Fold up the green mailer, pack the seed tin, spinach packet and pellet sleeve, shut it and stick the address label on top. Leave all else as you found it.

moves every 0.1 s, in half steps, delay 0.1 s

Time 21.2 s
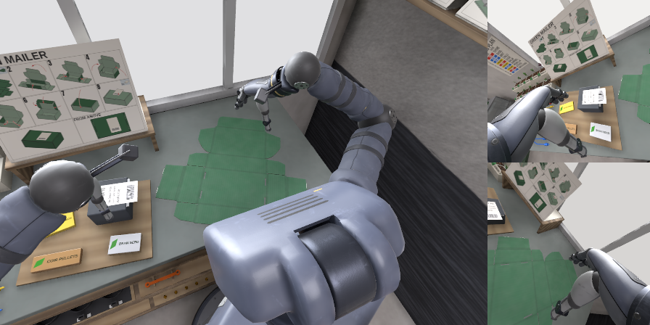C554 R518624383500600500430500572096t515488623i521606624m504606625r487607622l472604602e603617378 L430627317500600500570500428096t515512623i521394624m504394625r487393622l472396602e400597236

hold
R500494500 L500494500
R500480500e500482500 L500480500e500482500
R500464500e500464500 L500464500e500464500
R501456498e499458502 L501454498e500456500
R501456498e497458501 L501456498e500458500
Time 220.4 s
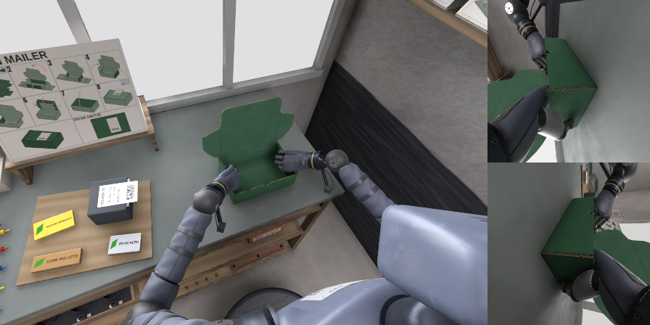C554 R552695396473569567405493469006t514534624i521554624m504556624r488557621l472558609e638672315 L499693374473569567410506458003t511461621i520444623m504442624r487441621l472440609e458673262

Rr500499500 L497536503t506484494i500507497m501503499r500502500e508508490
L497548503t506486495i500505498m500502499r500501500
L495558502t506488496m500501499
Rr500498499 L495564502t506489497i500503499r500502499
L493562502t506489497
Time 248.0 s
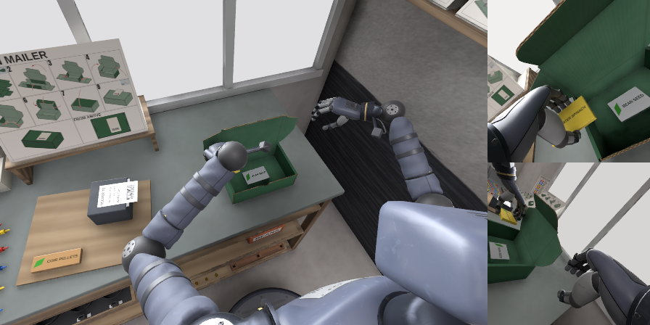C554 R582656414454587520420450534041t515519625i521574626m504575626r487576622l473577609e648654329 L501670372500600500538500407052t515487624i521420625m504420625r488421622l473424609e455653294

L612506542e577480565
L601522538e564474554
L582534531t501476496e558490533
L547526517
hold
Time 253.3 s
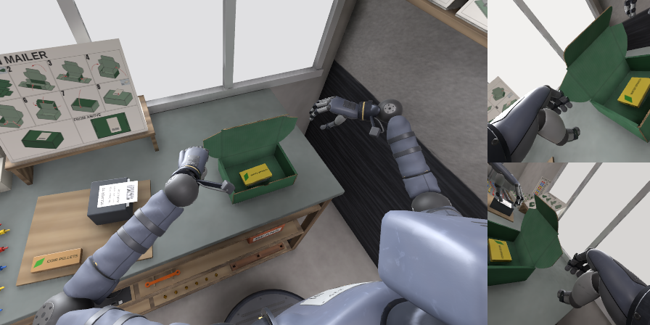C554 R580656414454587519420450532041t515519625i521574626m504575626r487576622l473577609e646654330 L482660362501594534496534406041t515481625i521425625m504425626r487424622l473422609e430641261

R529498514500506500500 L520498535500506500500 B490500520
R531498513500506500500 L523498538500506500500 B489500521
R534500516500506500500 L522500540500506500500 B489500522
R539502516500508500500 L524500540502508501500 B489500522
R541500515500508500500 L526500541503508499500 B489500521
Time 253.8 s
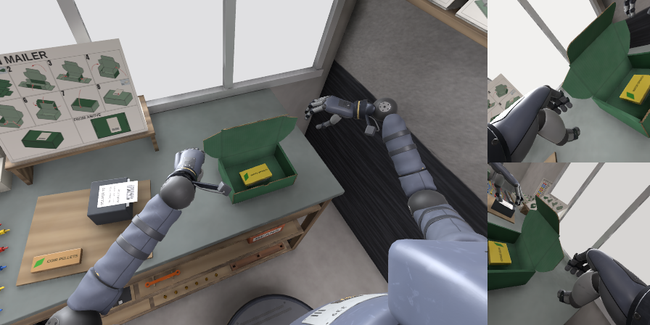C554 R576656414453586518419450531041t515519625i521574626m504575626r487576622l473577609e643652331 L479660360501594533498533406041t515481625i521425625m504425626r487424622l473422609e434642256

R542500513500508500500 L528498540501508498500 B490500520
R541500510500508500500 L527498537500508500500 B491500518
R539500510500508500500 L525500537500506500500 B492500516
R538500507500506500500 L525502532500506500500 B493500513
R534500506500506500500 L525498526502506501500 B495500510
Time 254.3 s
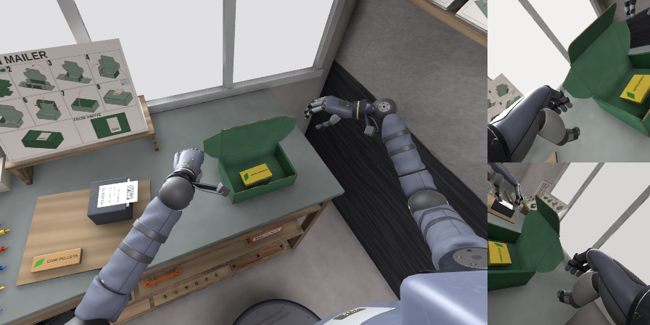C554 R576656414453586518420450531041t515519625i521574626m504575626r487576622l473577609e642651330 L480660360501594533498533406041t515481625i521425625m504425626r487424622l473422609e441644252

R530500504501506498500 L521498520502506501500 B497500506
R525500500 L516500514500504500500e505494517
R520502498500502500500 L516502510
R515500499500504500500 L511500506500502500500
R511498500 L507500505
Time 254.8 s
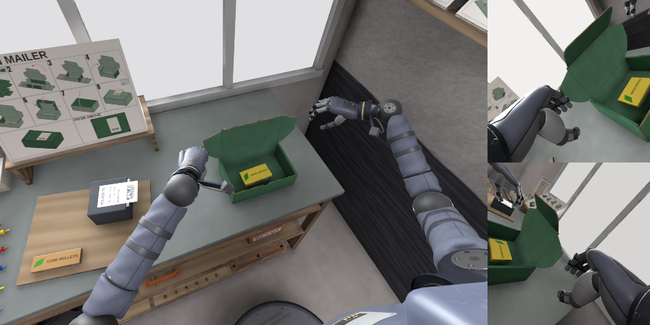C554 R581656414454587519420450533041t515519625i521574626m504575626r487576622l473577609e645651328 L483660362502594534495534406041t515481625i521425625m504425626r487424622l473422609e443643255

hold
hold
hold
R500500500 L456514476485488499500t500503500i500497500m500497500r500497500l500497500
L413528452473476499500t500504500m500496500
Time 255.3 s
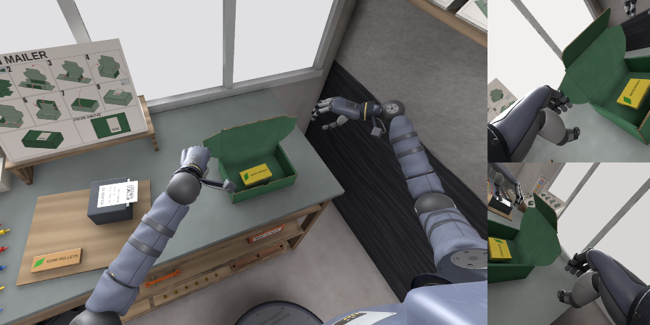C554 R582656414454587520420450534041t515519625i521574626m504575626r487576622l473577609e646651328 L483660362502595532496532406041t515481625i521425625m504425626r487424622l473422609e443643255

L395530442472476496500t500505500i500495500m500495500r500495500l500495500
L395528442473480497500i500497500r500497500l500498500
L395520442481484500500t500503500i500497500m500497500r500497500l500497500
L396512440487490500500e466472433
L395508437492494499500t500502500
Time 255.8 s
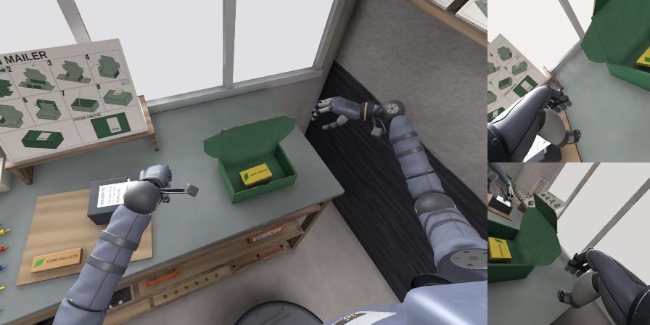C554 R582656414454587520420450534041t515519625i521574626m504575626r487576622l473577609e646651328 L451668343500600509516509402053t515487625i521419625m504419626r487418622l473416609e433637238

L393504437496496501500i500499500r500499500
L393506437496498501500
L395506437496498499500t500501500i500499500m500499500l500499500
L395506437496496499500
L395506437496496501500i500499500r500499500
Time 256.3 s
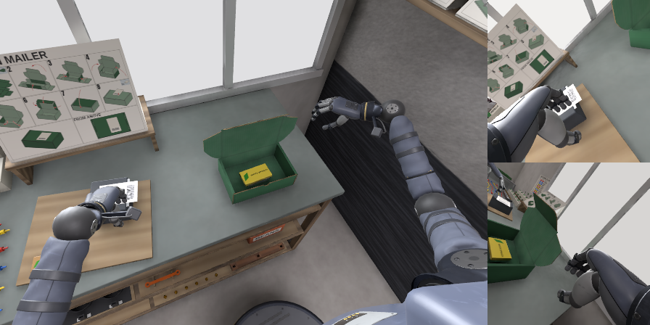C554 R582656414454587520420450534041t515519625i521574626m504575626r487576622l473577609e646651327 L422670325500600505519505402055t515488625i521418625m504418626r487418622l473415609e428630219

L392504439496496501500
L392506439496496501500t500501500m500499500
L395506437496496501500
L399512439
L414536449496498499500
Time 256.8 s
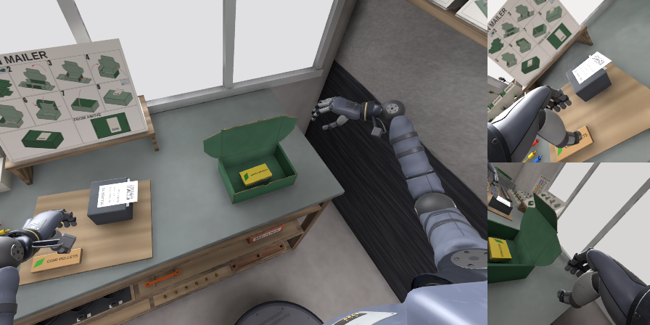C554 R582656414454587520420450534041t515519625i521574626m504575626r487576622l473577609e646651327 L392672308500600502522502402057t515489625i521417625m504417626r487417622l473415609e428625211

L433556461
L464540481497498501500
L489514494
Le499494497
hold
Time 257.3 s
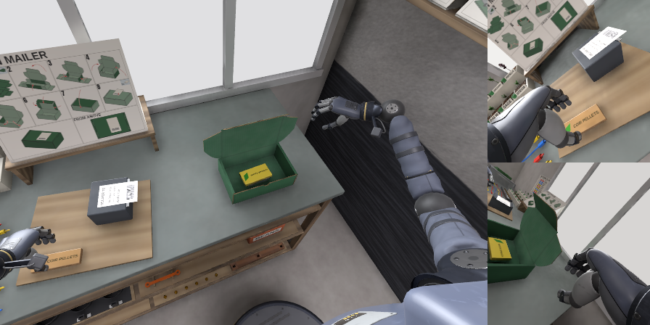C554 R582656414454587520420450534041t515519625i521574626m504575626r487576622l473577609e646651327 L383680302500600500523500403057t515489625i521417625m504417626r487417622l473415609e428627211

hold
hold
hold
L502520501
L500540500
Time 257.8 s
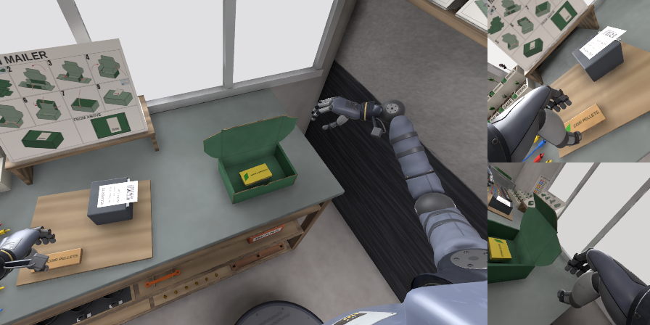C554 R582656414454587520420450534041t515519625i521574626m504575626r487576622l473577609e646651328 L383680302500600500523500403057t515489625i521417625m504417626r487417622l473415609e428627211

L499548502500502500500
L499546502
L500542500
L500534500
L500518500
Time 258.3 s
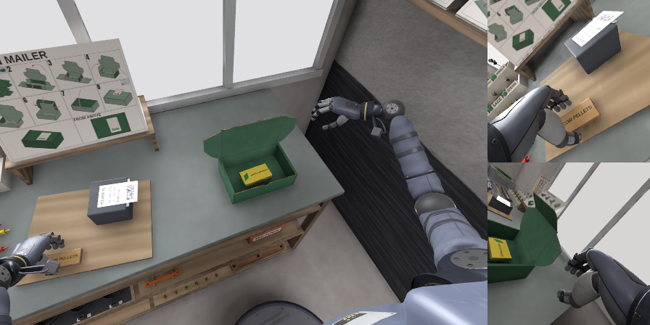C554 R582656414454587520420450534041t515519625i521574626m504575626r487576622l473577609e646651328 L383693302500600500522500403057t515489625i521417625m504417626r487417622l473415609e429632213

L500506500
hold
Lt500496500i500504500m500505500r500504500l500505500
Lt500488500i500512500m500512500r500512500l500512500
Li500512500m500512500r500512500l500512500
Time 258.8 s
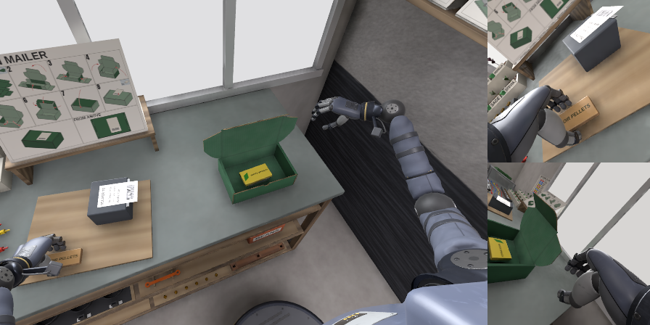C554 R582656414454587520420450534041t515519625i521574626m504575626r487576622l473577609e646651328 L383694303500600500522500403049t515485625i521422626m504422626r487421622l473420609e430633214

Lt500489500i500507500m500506500r500507500l500505500
Lt500497499i500502499m500501499r500501500l500505500
Lt501488498i500505499m500502499r500502499l500503500
Lt502479495i500510498m500505498r500503499
Lt502477494i500512497m500506498
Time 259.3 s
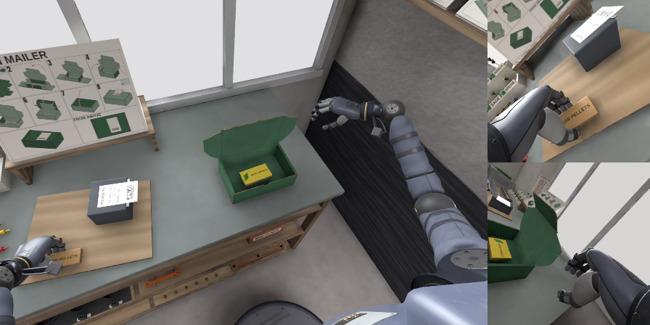C554 R582656414454587520420450534041t515519625i521574626m504575626r487576622l473577609e646651328 L383694303500600500522500403039t515481625i521426625m504426625r487427622l473429609e430633214

Lt501476494i500514497m501508498l500501500
Ll500502500
hold
Lt500477494i499514497m500508498
hold
L502490501
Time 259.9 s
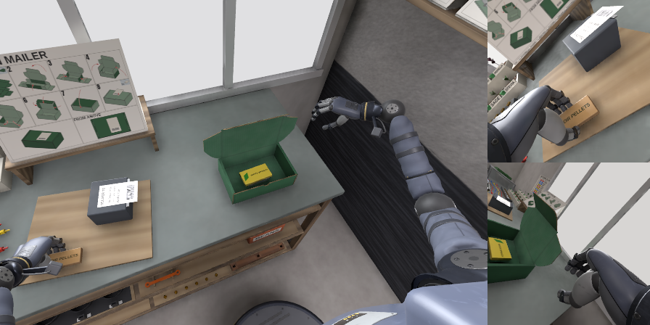C554 R582656414454587520420450534041t515519625i521574626m504575626r487576622l473577609e646651328 L383694303500600500522500403038t516480624i521427625m504427625r487427622l473431609e430633214

L504444501
L511398504
L543400517
L582432533500498500500
L605464544e497488497
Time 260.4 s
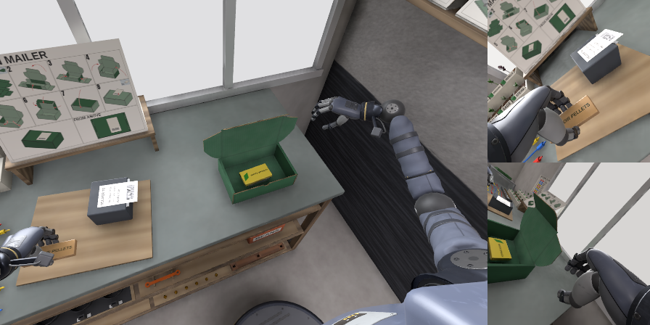C554 R582656414454587520420450534041t515519625i521574626m504575626r487576622l473577609e646651328 L387677304500600500523500403038t516480624i521427625m504427625r487427622l473431609e428627211

L615484547500496500500e497494508
L618492550
L620494551501498498500
L620494551501498498500t499477494r501503499
L619494548499496497500
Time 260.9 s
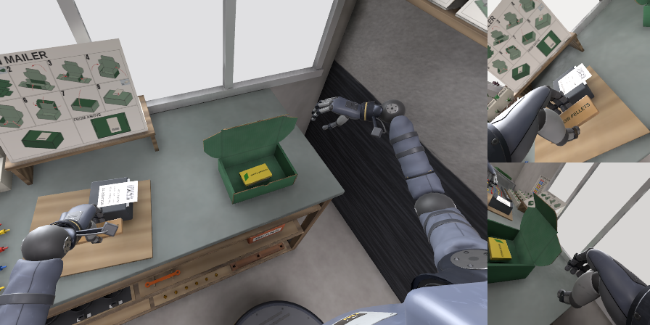C554 R582656414454587520420450534041t515519625i521574626m504575626r487576622l473577609e646651328 L419672318499600500525500403038t516480624i521427625m504427625r487427622l473431609e428627214

L619494548
L618492550500498500500
L618492550500496500500
L618492550
L618494550500498500500e535520593
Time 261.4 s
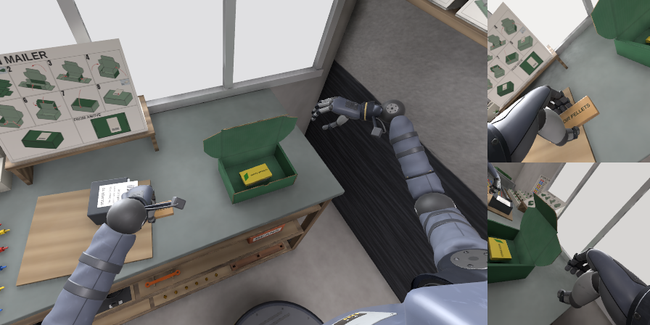C554 R582656414454587520420450534041t515519625i521574626m504575626r487576622l473577609e646651328 L452670332500600500529500404038t515480624i521427625m504427625r488427621l473431609e432636233

L619494553500498500500
L615496560500496500500
L610500566500496500500
L606504571500496500500
L603504575e579498594
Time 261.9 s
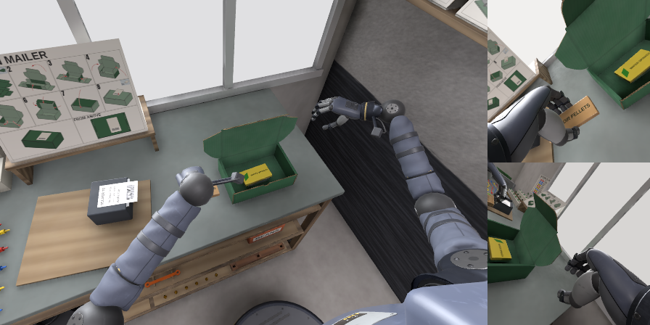C554 R582656414454587520420450534041t515519625i521574626m504575626r487576622l473577609e646651328 L487669350500600499532499405038t515480624i521427625m504427625r488427621l473431609e450642267

L603502575502498501500e584492587
L606502573502496501500e592488581
L606504573502496501500
L601506574502496501500
L593522567e591464555
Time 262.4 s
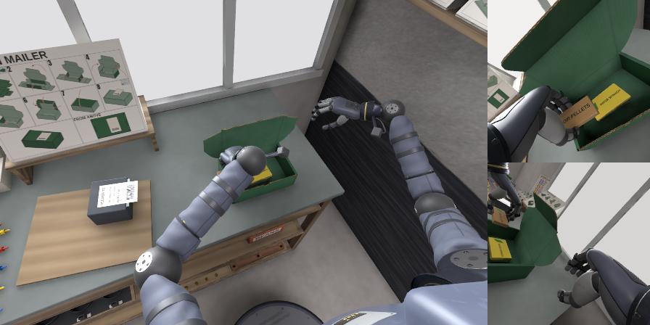C554 R582656414454587520420450534041t515519625i521574626m504575626r487576622l473577609e646651328 L516670371500600499535500406038t515480624i521427625m504427625r488427621l473431609e477638289

L578536555501498498500e573454545
L542526532503498499500e543472524
hold
L496500501
hold
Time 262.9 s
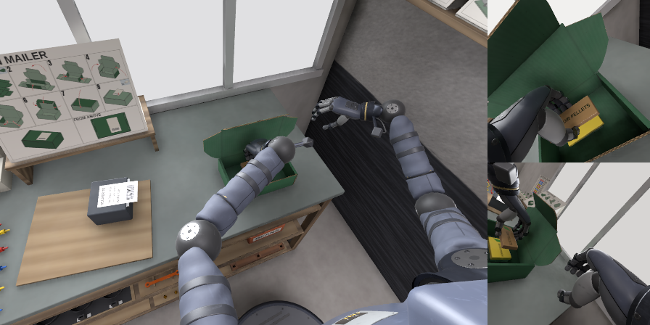C554 R582656414454587520420450534041t515519625i521574626m504575626r487576622l473577609e646650327 L530676381500600500537500407038t515480624i521427625m504427625r488427621l473431609e487632295

L498504499
L500520500e497498501
L498536499e496496501
L496542499e496496501
L499542497500502500500e497496501
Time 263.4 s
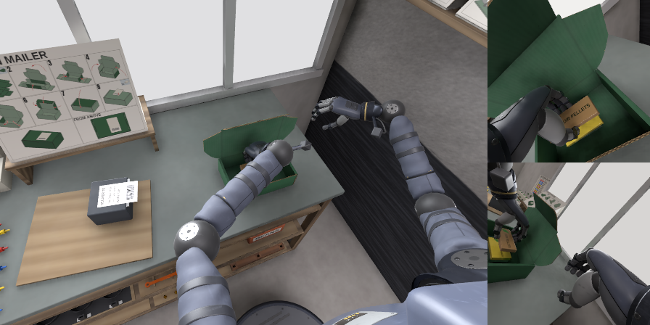C554 R582656414454587520420450534041t515519625i521574626m504575626r487576622l473577609e646651327 L529681381500600500537500407038t515480624i521427625m504427625r488427621l473431609e487632295

L501532498e500502500
L501522498t500483496i500510498m500506498r500502500
Lt500494499i500503499m500502499r500501500
L500502500t500501500i500499500m500499500r500499500l500499500
Lt500502500i500498500m500498500r500498500l500497500
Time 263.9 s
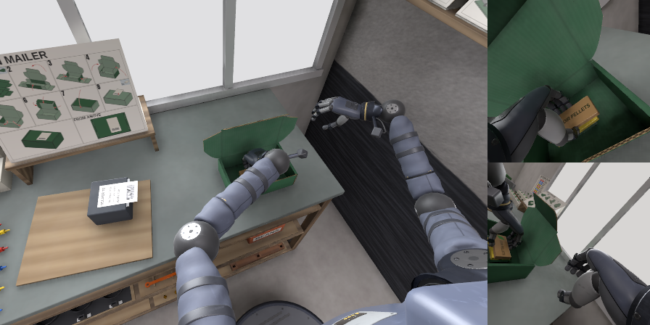C554 R582656414454587520420450534041t515519625i521574626m504575626r487576622l473577609e646651328 L529688381500600500536500407040t515481624i521427625m504427625r488427622l473431609e487632295

Lt500502500i500497500m500497500r500496500l500496500
Lt500503500i500496500m500496500r500495500l500495500
Lt500505500i500494500m500495500r500495500l500490500
Lt500504500i500496500r500496500
Lt500502500i500498500l500493500
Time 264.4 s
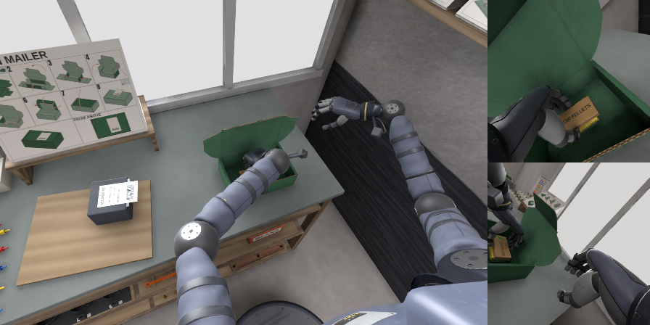C554 R582656414454587520420450534041t515519625i521574626m504575626r487576622l473577609e646651328 L529688381500600500536500407050t515486624i521421625m504421625r488421622l473422609e487632295

hold
hold
hold
R497500501490510509500 L494448498500502500500
R495500502478522520500 L484398492504506499500t501498500r500501500l500501500e452438504
R495498502475524523500 L450402478515518501500t501493500i500503500m500501500e401440480
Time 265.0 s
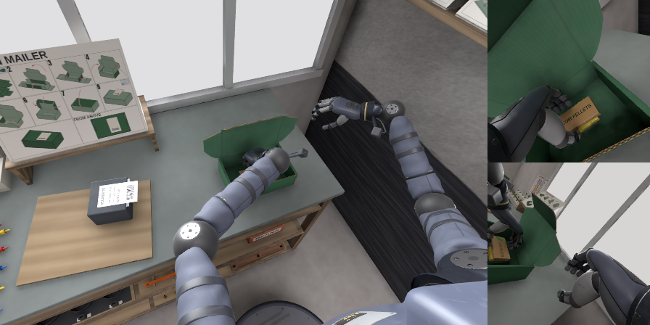C554 R582656414452586518423449538041t515519625i521574626m504575626r487576622l473577609e646651327 L529683381500600500535500406053t515487624i521420625m504420625r488419622l473418609e486631295

R496498501475524523500r500499500 L413432463523532502500t500497500m500503500r500503500l500502500e362468445
R493500502474526520500 L390456452527540501500t500494500i500503500m500502500e348492413
R493500502474526520500 L382470450530544500500t500499500i500502500m500503500r500503500l500503500e358500392
R495500502475524523500 L385476449530544498500t500495499i500503500m500501500e372500376
R495502502475524523500 L387476454532538494500t500501500i500502500m500503500r500502500l500502500e396498374
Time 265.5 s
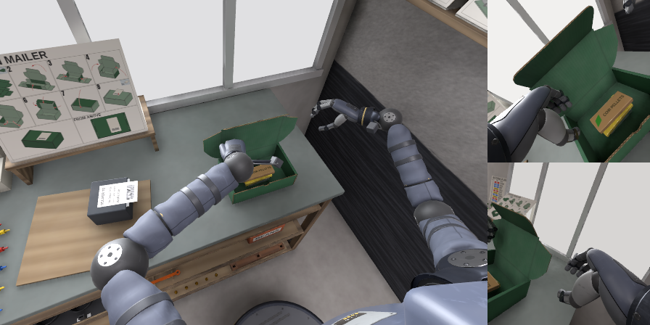C554 R580656415438578511447449567041t515519625i521574626m504575626r487575622l473577609e647655323 L506665372502598522507522403044t515481624i521423625m504422625r488422622l473420609e451622278

R495502502475524523500 L396478470528514476500t500497500i500502500m500501500
R495502502476524521500m500499500 L411482488522492457500t500502500m500502500l500501500
R495504502476524521500 L433490504514478448500t500501500r500501500
R495502502475524523500 L451494512509470446500
R496504501475526523500 L465496515505466444500
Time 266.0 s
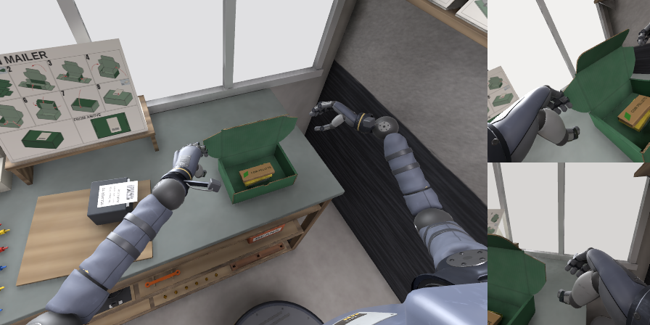C554 R578656415424564509478461589041t515519625i521574626m504575626r487575622l473577609e647659318 L480659367531583546515543411041t515481624i521425625m504425625r488424622l473422609e435630250

R494502500475526523500t500501500 L471496515502464446500t500499500l500501500
R492500499475524523500 L475498517502464446500t500499500
R489500500475524523500 L477500517502464446500t500500501e529558497
R489504500473524522500 L479500518502464448500t500501500
R486502497474524520500 L484498520502466448500t500499500r500501500
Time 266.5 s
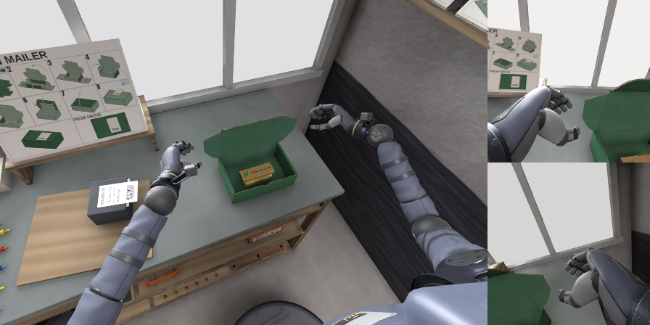C554 R575656416414549515507483598040t515520625i521574626m504574626r487575622l473577609e644664315 L473657372551559562562525426040t515481625i521426625m504425625r488425622l473423609e442647247

R472500490479520518500 L506498525500468451500t500499500
R460502486484516516500 L522498527501472460500
R473502493491510507500 L519500517502484477500
R490498499
hold
